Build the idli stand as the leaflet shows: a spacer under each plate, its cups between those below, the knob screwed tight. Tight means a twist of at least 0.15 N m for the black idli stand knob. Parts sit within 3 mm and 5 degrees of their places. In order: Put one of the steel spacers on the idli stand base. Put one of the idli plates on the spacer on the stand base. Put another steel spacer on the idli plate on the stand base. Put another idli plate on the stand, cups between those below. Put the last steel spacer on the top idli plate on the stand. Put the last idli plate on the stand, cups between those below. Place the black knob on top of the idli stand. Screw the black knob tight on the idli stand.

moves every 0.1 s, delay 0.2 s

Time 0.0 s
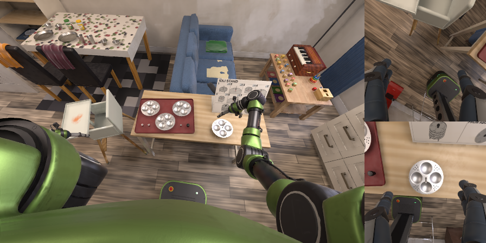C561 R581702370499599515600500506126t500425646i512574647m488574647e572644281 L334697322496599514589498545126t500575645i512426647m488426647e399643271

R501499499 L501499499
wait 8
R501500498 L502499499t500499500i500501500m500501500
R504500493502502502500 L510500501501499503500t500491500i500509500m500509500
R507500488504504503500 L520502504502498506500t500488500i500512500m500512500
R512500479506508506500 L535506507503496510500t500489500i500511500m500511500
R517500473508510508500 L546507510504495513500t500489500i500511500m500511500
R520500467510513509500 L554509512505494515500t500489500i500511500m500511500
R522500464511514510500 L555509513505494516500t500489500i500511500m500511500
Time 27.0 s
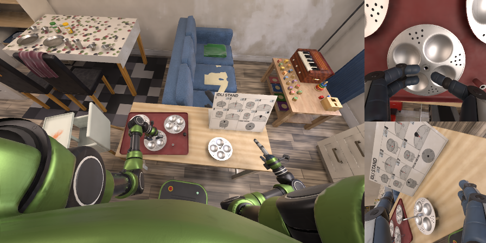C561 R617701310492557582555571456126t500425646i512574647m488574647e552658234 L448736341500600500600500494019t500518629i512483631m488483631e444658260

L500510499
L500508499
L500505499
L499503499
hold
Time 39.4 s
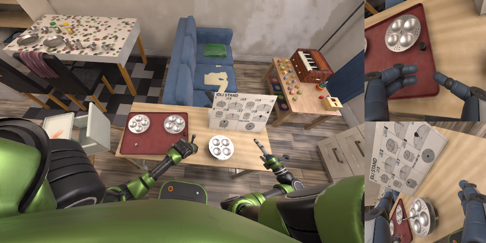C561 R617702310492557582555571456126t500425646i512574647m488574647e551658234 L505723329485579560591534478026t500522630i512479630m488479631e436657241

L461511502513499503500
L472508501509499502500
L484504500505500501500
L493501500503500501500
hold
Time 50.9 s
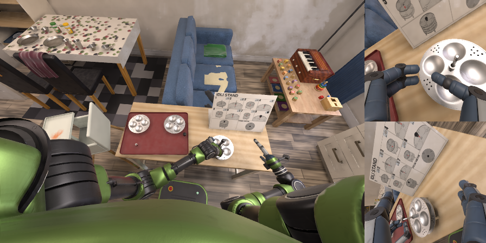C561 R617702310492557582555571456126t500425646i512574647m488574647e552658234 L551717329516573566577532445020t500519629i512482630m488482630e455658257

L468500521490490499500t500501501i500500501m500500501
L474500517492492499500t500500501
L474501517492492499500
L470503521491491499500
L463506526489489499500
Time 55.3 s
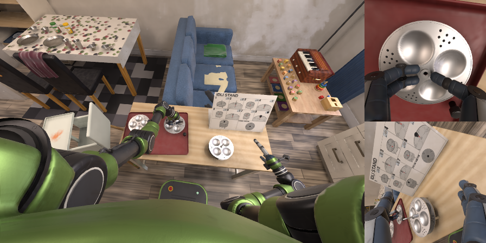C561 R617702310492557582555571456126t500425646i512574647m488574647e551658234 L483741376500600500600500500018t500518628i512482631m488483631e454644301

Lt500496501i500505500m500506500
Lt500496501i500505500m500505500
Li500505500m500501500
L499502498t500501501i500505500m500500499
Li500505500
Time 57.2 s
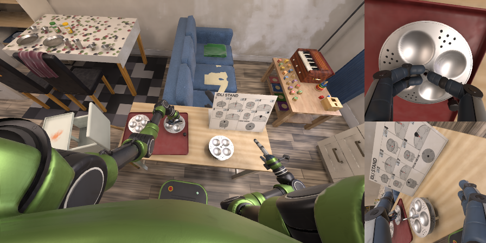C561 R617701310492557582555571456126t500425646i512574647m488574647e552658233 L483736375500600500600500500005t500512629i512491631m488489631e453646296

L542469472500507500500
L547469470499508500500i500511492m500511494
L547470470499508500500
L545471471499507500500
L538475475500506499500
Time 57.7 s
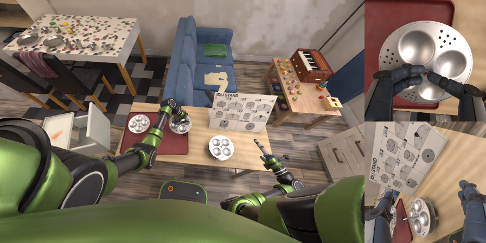C561 R617701310492557582555571456126t500425646i512574647m488574647e552658234 L495724368499600501600501494005t500512629i512491631m488489631e456651286

L530479479500505499500
L523484484500504499500
L521486486500504500500
L525486484499504500500
L531483479500505500500
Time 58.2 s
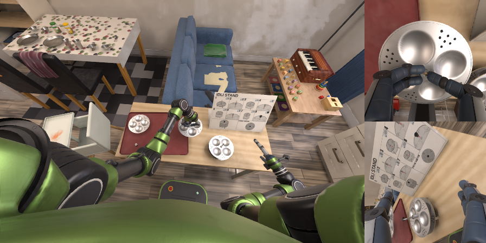C561 R617702310492557582555571456126t500425646i512574647m488574647e551658234 L514712356500600500599500483005t500512629i512491631m488489631e460652281

L537483475500506499500
L540485473500507499500
L536490476500506500500
L529493481500505500500
L524496484500504500500
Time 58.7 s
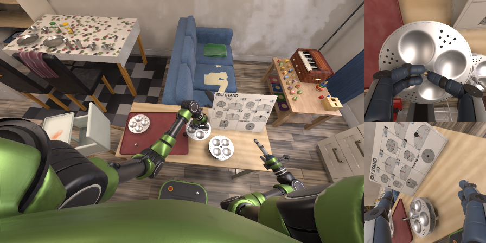C561 R617702310492557582555571456126t500425646i512574647m488574647e551658234 L528706347500600500597500475005t500512629i512491631m488489631e464652279

L524497484499504499500
L531498479499505499500
L539497474500506499500i500511491m500511495
L546497469500507500500
L549497467500508500500
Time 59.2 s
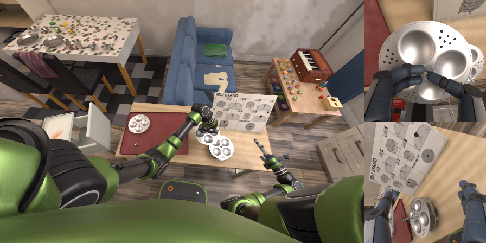C561 R617702310492557582555571456126t500425646i512574647m488574647e551658234 L539704340499600500595500469005t500512629i512491631m488489631e469651278

L546498469500508500500
L540499474500507499500
L529502481500505499500
L519506486
L510510492
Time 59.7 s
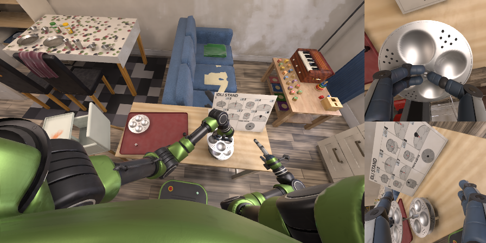C561 R617702310492557582555571456126t500425646i512574647m488574647e551658234 L561704327499600500591501458005t500512629i512491631m488489631e479648279

L503512496
L500509498
hold
hold
hold
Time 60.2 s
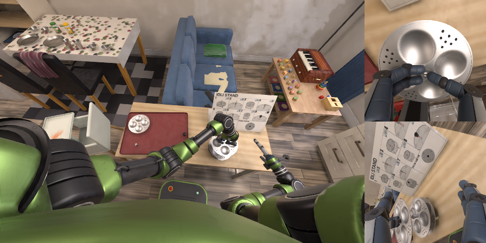C561 R617702310492557582555571456126t500425646i512574647m488574647e551658234 L566708323499600500590500456005t500512629i512491631m488489631e482646279

L499500501500499500500
L499501502500498500500
L499503502
L499504500
L499505499
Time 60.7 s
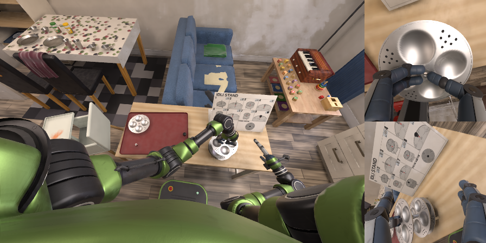C561 R617702310492557582555571456126t500425646i512574647m488574647e551658234 L567709324500600500590500457005t500512629i512491631m488489631e482646279

L499505499
hold
hold
hold
hold
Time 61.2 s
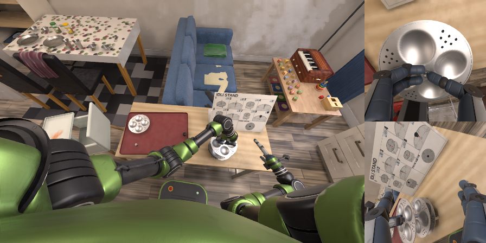C561 R617702310492557582555571456126t500425646i512574647m488574647e551658234 L567711324500600500591500458005t500512629i512491631m488489631e483646279

hold
L498499499
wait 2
L498507499500499500500
L498515499
L499521499
L499520500
L499516500
L498511500t500490495i500509494m500508497
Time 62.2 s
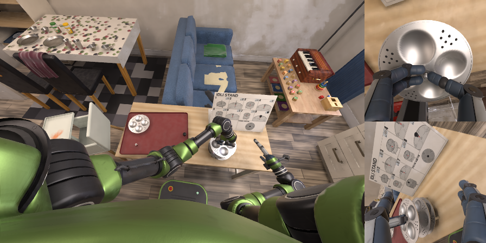C561 R617702310492557582555571456126t500425646i512574647m488574647e551658234 L566716324499600499591500458005t500512629i512491631m488489631e483646279

L499506499t500497498i500503498m500503499
Lt500501500i500499500m500499500
Lt500502500i500497500m500497500
Lt500504500i500496500m500496500
Lt500505500i500495500m500495500
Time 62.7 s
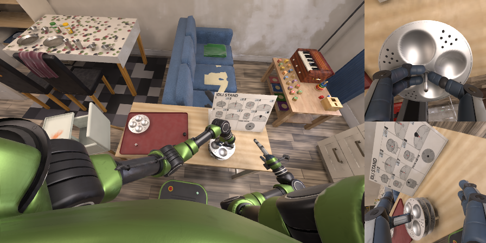C561 R617702310492557582555571456126t500425646i512574647m488574647e551658234 L566721324499600500591500458005t500513629i512492630m488490632e484645280

Lt500511500i500489500m500491499
Lt500511500
Lt500511500
Lt500507501
hold
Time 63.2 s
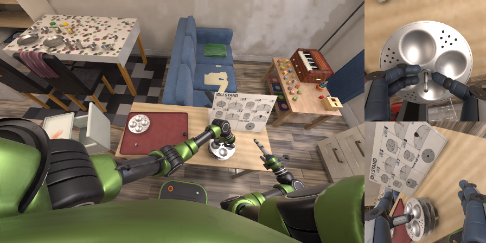C561 R617702310492557582555571456126t500425646i512574647m488574647e551658234 L566721324499600500591500458024t500522629i512482630m488481631e484645280

Lt500499501
Lt500495500
Lt500494500
Lt500494500
Lt500498500m500501500
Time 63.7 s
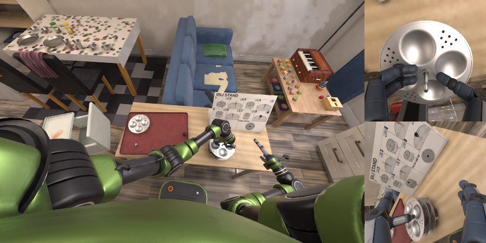C561 R617702310492557582555571456126t500425646i512574647m488574647e551658234 L566721324499600500591500458032t500528630i512479631m488479631e484645280

L498500500t500497498i500503499m500503499
Lt500496498i500505499m500505499
Lt500496498
L499499499500498500500t500497499i500504499m500504499
L499498499500496499500t500496499i500504499m500504499
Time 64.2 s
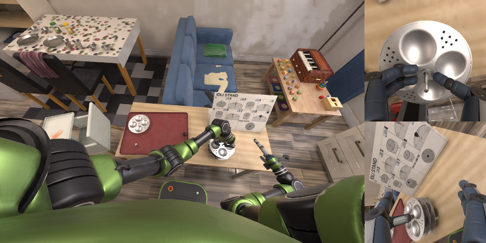C561 R617702310492557582555571456126t500425646i512574647m488574647e551658234 L566721324499600500591500458023t500521628i512481630m488481630e484645280

L499498499500495499500t500498502i500503501m500503501
L499499499t500500502i500500501m500501501
Lt500506502i500494501m500493501
Lt500505501
Lt500505500
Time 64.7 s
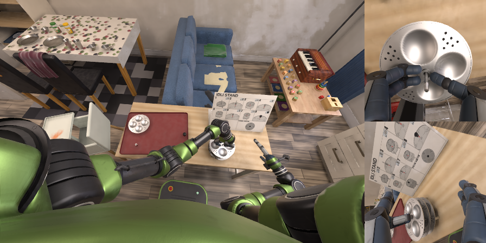C561 R617702310492557582555571456126t500425646i512574647m488574647e551658234 L566721324500600499593500463014t500517629i512485630m488486630e483646279

Lt500503500
hold
hold
L499498499t500500501
L499491499
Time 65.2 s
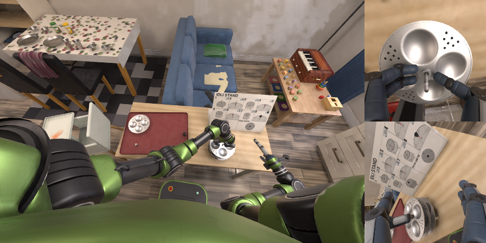C561 R617702310492557582555571456126t500425646i512574647m488574647e551658234 L566721324500600499593500463027t500523629i512479630m488479630e483646279

L499481500t500499500
L499466500501500500500
L495458502
L481465512504501501500
L464480523506501502500
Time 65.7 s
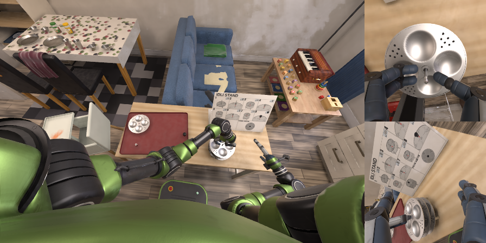C561 R617702310492557582555571456126t500425646i512574647m488574647e551658234 L566717324500600499593499463027t500523630i512479630m488479630e482646278

L451494531508501502500
L446501534509501502500
L444504533509501502500
L443504532510500502500
L442505528510500502500
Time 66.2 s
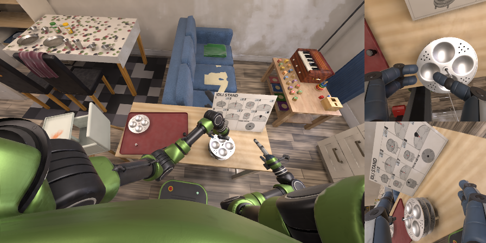C561 R617702310492557582555571456126t500425646i512574647m488574647e551658234 L552707334499600509592504462026t500522629i512479630m488479630e473650276

L442507525510501502500
L442509521510501502500
L443510517510501502500
L451509511509500502500
L460507506507500502500
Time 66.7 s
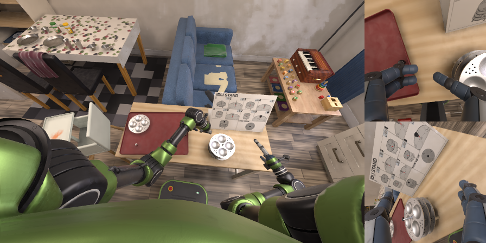C561 R617702310492557582555571456126t500425646i512574647m488574647e551658234 L527710347497597523592512462026t500522629i512479630m488479630e461655271

L468506503506500501500
L471506502505501501500
L466508502506501501500
L458509501507501502500
L448511501509500502500
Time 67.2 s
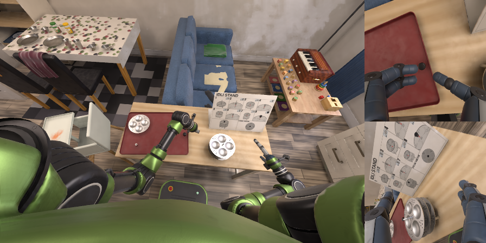C561 R617702310492557582555571456126t500425646i512574647m488574647e552658234 L510713351495594533591517463026t500522629i512479630m488479630e453657263

L441511501510500502500
L440511501510501502500
L444510500510501502500
L454508500509500502500
L464506499507500501500
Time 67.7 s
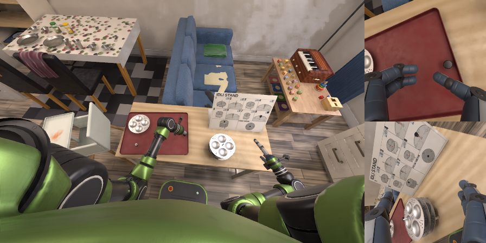C561 R617701310492557582555571456126t500425646i512574647m488574647e552658234 L487718352494589545590524464026t500522629i512479630m488479630e446658252

L470505499505500501500
L470505498505500501500
L462506496507500502500
L453507492508501502500
L445508487509501502500
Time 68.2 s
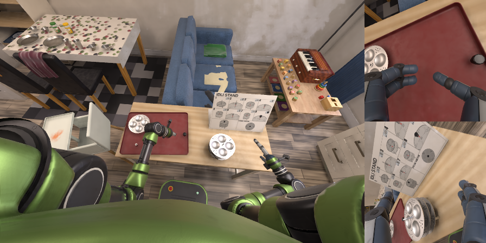C561 R617702310492557582555571456126t500425646i512574647m488574647e552658234 L470721353493584554590529467026t500522629i512479630m488479630e445658244

L441509482510501502500
L440509478511500502500
L441510473510500502500
L442509470510500502500
L444509469510500502500
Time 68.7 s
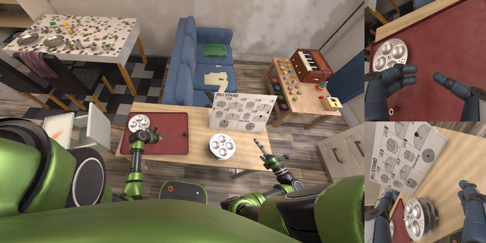C561 R617701310492557582555571456126t500425646i512574647m488574647e552658234 L447724347492575565588535469026t500522629i512479630m488479630e449657233

L448509470509500502500
L454508473508500502500
L464506479506500502500
L474504485
L485503491502499501500
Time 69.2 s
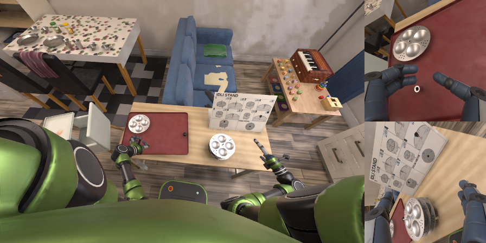C561 R617701310492557582555571456126t500425646i512574647m488574647e552658234 L423728335492565576587541474026t500522629i512479630m488479630e460655232

hold
hold
hold
hold
hold
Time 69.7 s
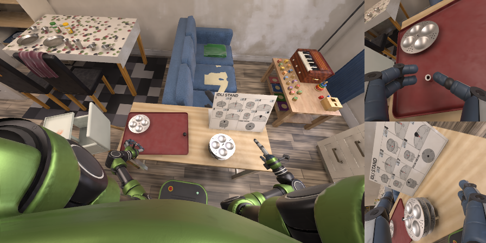C561 R617701310492557582555571456126t500425646i512574647m488574647e552658234 L416729331490562578587543476026t500522629i512479630m488479630e462656234

hold
L500500500
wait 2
L498505503
L497511506499501500500
L496516507
L496518507
L497517504
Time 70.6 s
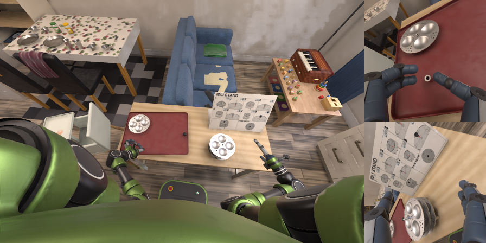C561 R617702310492557582555571456126t500425646i512574647m488574647e552658234 L416730332490562578587543476026t500522629i512479630m488479630e461656235

L499515502
L500514500
L500513499
hold
L499504499
